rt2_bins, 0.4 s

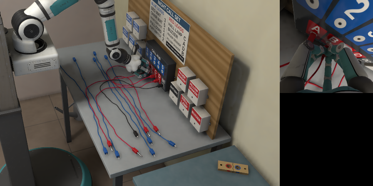R 674 35 60, 77 -4 -63, -24 -94 -24, 7, tips 0 -11 139, 4 -2 136, 7 8 139, -2 13 140, -11 -10 141. Base. Camera -97 -1507 1201, 35 72 -60, 92 -40 5

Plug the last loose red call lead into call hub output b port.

0 138 128 129 128 128 128 249 128 128 128 128 128 128 128 128 128 128 128 128 128 128 128 128 128 128
